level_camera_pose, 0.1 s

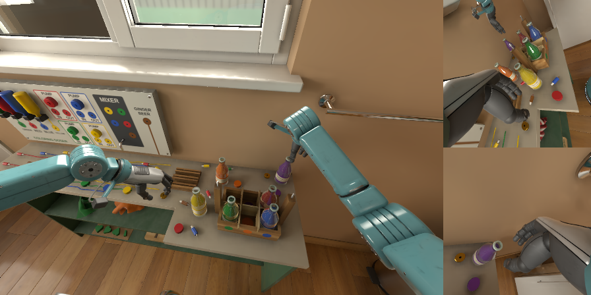R 281 449 428, 0 100 -1, 81 1 59, 44, tips 15 17 124, 22 76 125, 4 77 125. L -208 488 293, 0 100 0, -88 0 -47, 36, tips 15 -22 124, 21 -72 126, 4 -72 126. Base. Camera 640, 0 69 72, 100 0 0
R570612357500600499581501559044t500500500i500500500m500500500 L448622323500600500412500453036t500500500i500500500m500500500 B500500500

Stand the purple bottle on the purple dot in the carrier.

R568613362500600499588501548045 L448622323500600500412500453035t500501500
